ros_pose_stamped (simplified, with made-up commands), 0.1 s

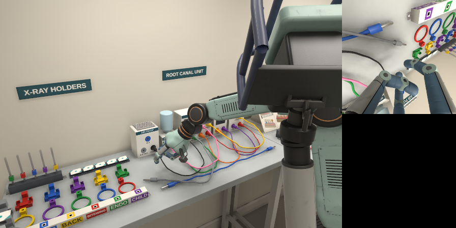R 483 270 81, 42 42 -80, 55 58 59, 31, tips 0 28 102, 18 11 146, -19 11 146. Base. Camera -197 583 553, 83 -44 -36, -47 -88 -2
pose: {position: {x: 0.4830, y: 0.2702, z: 0.0815}, orientation: {x: 0.354, y: 0.881, z: 0.287, w: 0.122}}
gripper: {position: 0.0312}
thumb: {thumb_x: 0.0000, thumb_y: 0.0284, thumb_z: 0.1025}
index: {index_x: 0.0182, index_y: 0.0105, index_z: 0.1465}
middle: {middle_x: -0.0186, middle_y: 0.0106, middle_z: 0.1462}
base: {forward: 0.0000, left: 0.0000, turn_left: 0.000}

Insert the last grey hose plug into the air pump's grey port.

pose: {position: {x: 0.4695, y: 0.2939, z: 0.0665}, orientation: {x: 0.317, y: 0.896, z: 0.294, w: 0.106}}
gripper: {position: 0.0310}
thumb: {thumb_x: 0.0000, thumb_y: 0.0279, thumb_z: 0.1021}
index: {index_x: 0.0179, index_y: 0.0104, index_z: 0.1463}
middle: {middle_x: -0.0187, middle_y: 0.0107, middle_z: 0.1462}
